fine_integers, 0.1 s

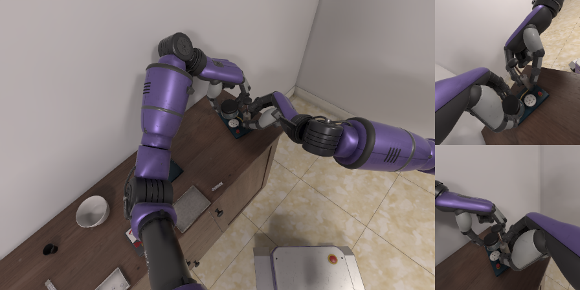R 772 288 75, 25 70 -67, 94 -34 0, 22, tips 26 56 217, 42 104 219, 11 106 219, -18 75 98, -39 73 89. L 859 364 69, 0 0 -100, -31 95 0, 68, tips 27 -32 218, 42 -127 219, 11 -126 219, -17 -75 98, -39 -73 89. Camera 251 346 747, 51 9 -85, -1 -99 -11
77171,28778,7507,-20497,-14414,-9155,2244,2633,5631,21727,4216,10415,21945,1126,10575,21929,-1788,7549,9797,-3876,7305,8868,85872,36373,6944,5010,-31003,67,6833,2699,-3182,21765,4160,-12673,21933,1105,-12597,21933,-1747,-7478,9795,-3856,-7304,8871

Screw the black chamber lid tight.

77121,28687,7519,-20513,-14381,-9157,760,2666,6897,21406,4135,10034,21829,1079,9800,21622,-1821,7605,9766,-3767,7243,8924,85889,36406,7112,4992,-31016,62,7081,2701,-2960,21767,4160,-12884,21936,1108,-12807,21936,-1758,-7359,9811,-3857,-7303,8978
